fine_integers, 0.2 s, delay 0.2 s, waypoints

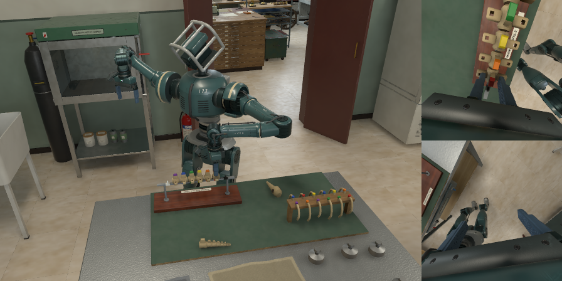R 289 -300 415, 0 0 -100, 0 -100 0, 110. L 350 258 172, 0 1 -100, -78 -62 -1, 28. Base. Camera 1482 947 1079, -74 -46 -49, -51 86 -3
28873,-30036,41455,-31412,14,-10,11000,34993,25827,17189,-28146,13618,31,2816,0,0,0

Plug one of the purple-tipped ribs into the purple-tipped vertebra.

28852,-30021,41480,-31416,9,-13,11000,34994,25826,17889,-28170,13782,-79,2816,-8,10,3
